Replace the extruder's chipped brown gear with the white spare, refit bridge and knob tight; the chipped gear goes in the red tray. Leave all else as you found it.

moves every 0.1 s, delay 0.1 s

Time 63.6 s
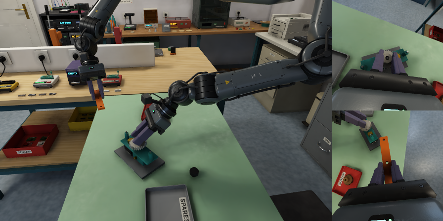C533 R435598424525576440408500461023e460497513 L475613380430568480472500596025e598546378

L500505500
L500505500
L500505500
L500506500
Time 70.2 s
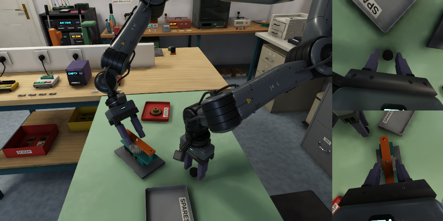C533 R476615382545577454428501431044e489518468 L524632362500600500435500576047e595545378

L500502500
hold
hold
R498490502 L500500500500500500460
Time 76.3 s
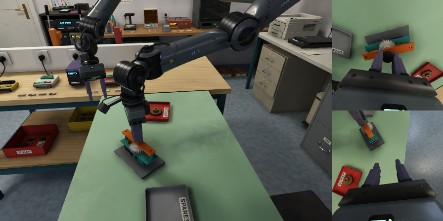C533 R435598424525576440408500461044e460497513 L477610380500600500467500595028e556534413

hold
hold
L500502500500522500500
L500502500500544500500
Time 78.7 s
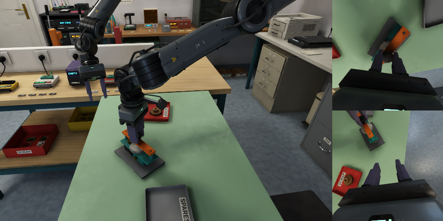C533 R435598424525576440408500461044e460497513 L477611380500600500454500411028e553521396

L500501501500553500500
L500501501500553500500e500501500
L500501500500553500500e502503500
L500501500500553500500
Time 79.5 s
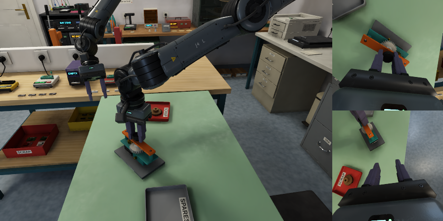C533 R435598424525576440408500461044e460497513 L477611380500600500413500549028e552520396

L500501500500553500500e500499500
L500501500500549500500e501501500
L500501500500531500500
hold
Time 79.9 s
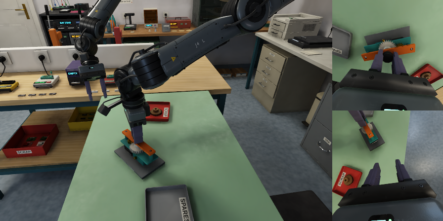C533 R435598424525576440408500461044e460497513 L477611380500600500473500596028e553520396

hold
hold
hold
L500500500500500500500
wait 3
L500500500500500500510
hold
hold
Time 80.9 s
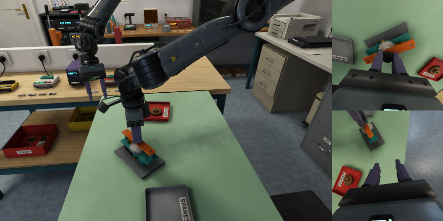C533 R435598424525576440408500461044e460497513 L477611380500600500483500598028e553520396

hold
L500500500500491500500
L500500500500469500500
L500501500500450500500
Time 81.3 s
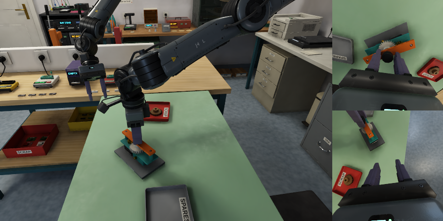C533 R435598424525576440408500461044e460497513 L477611380500600500477500597038e553520396

L500501501500444500500
L500500500500444500500e512521505
L500500500500444500500
L501501500500443500500
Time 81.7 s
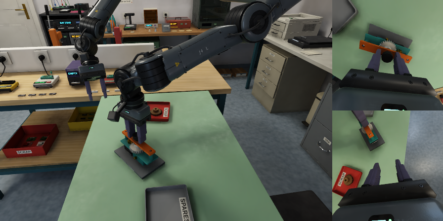C533 R435598424525576440408500461044e460497513 L477611380500600500415500552038e557527397

L500500500500444500500
L500500500500444500500
L500500500500444500500
L500500500500444500500
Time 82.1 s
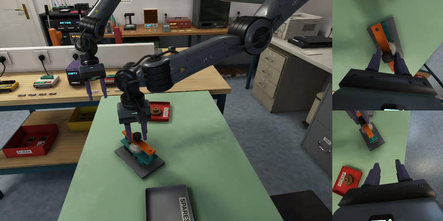C533 R435598424525576440408500461044e460497513 L477611380500600501409500459038e561536403

L500500500499444500500
L500500500499444499500
L499500501500444500500
L499500500500444500500
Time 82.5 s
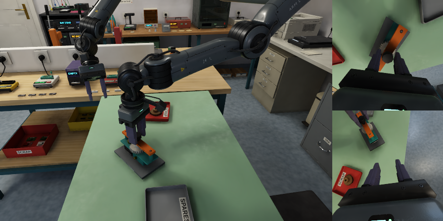C533 R435598424525576440408500461044e460497513 L477611380500600500462500408038e562538407

L500501500500444500500
L500500500500444500500
L500500500500444500500
L500500500500444499500
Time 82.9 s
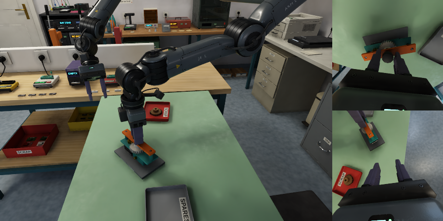C533 R435598424525576440408500461044e460497513 L477612380499600501545501411038e560537411

L500500500500444499500e491490504
L500499499499444500500e497497501
L501500499499444500500e500500500
L500500500500444500500e500500500
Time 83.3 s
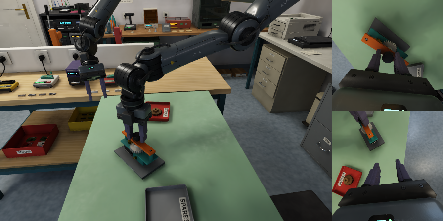C533 R435598424525576440408500461044e460497513 L477611380500600500599500486038e556534413

L500500500500444500500e500501499
L500500500500444500500e500501500
L500500500500444500500e500500500
L499500500500443500500e499499500
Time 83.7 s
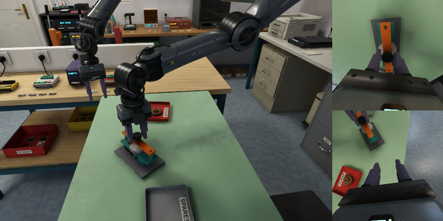C533 R435598424525576440408500461044e460497513 L477612380500600500582500557038e556534413

L499500500500443500500e500500500
L500500500500444500500e501501500
L501500500500444500500e501500500
L500500500500452500500e499499501
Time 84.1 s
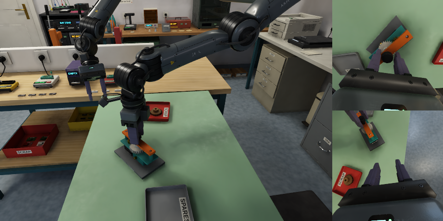C533 R435598424525576440408500461044e460497513 L477612380500600500511500599038e556534413

R500500500 L500500500500474500500
hold
L500500500500499500500
hold
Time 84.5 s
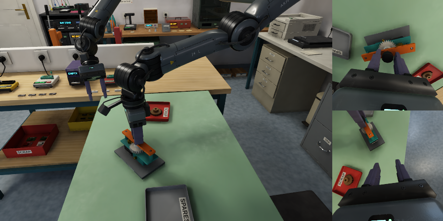C533 R435598424525576440408500461044e460497513 L477611380500600500467500594038e556534413

hold
L500499500500500500462
L500498500
hold
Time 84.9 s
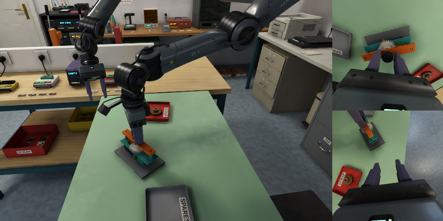C533 R435598424525576440408500461044e460497513 L477611380500600500466500594038e556534413

hold
hold
hold
hold
L500500500500523500500e508508497
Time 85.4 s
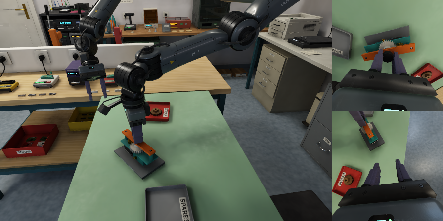C533 R435598424525576440408500461044e460497513 L477611380500600500466500594028e556534413

L500500500500545500500
L500500500500553500500
L500500500500554500500
L500500500500553500500
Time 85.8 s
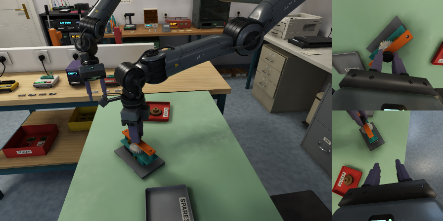C533 R435598424525576440408500461044e460497513 L477611380500600500529500596028e559537411

L500500500500552500500
L500500501500553500500
L500500501500553500500e503498488
L500500501500552500500
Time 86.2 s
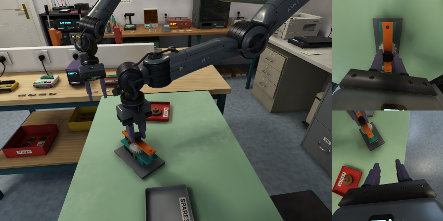C533 R435598424525576440408500461044e460497513 L477611380500600500589500545028e562539408

L500500501500553500500
L500500501500553500500
L500500501500553500500
L500500501500552500500e493485487
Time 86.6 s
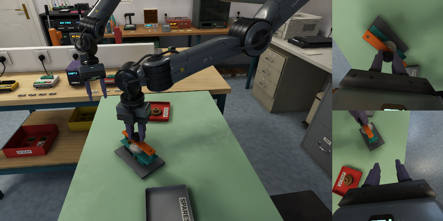C533 R435598424525576440408500461044e460497513 L477611380500600500594500467028e561536402

L500500501500552500500
L500500501500553500500
L500500501500553500500
L500500501500552500500
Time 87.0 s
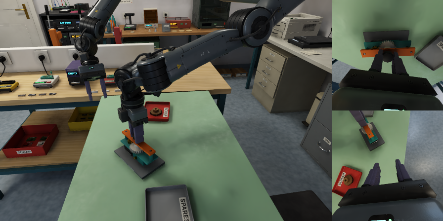C533 R435598424525576440408500461044e460497513 L477611380500600500532500405028e556527397

L500500501500552500500
L500501501500553500500
L501501501500553500500e494490500
L501501501500552500500e497495500
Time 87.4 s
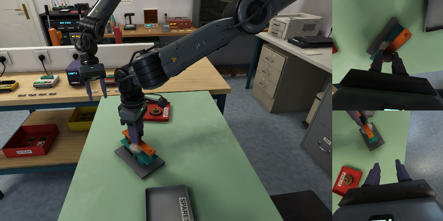C533 R435598424525576440408500461044e460497513 L477611380500600500463500407028e553521396

L501501500500553500500e500500500
L500501500500553500500e500500501
L500501500500553500500e500500501
L500501500500553500500e501502500
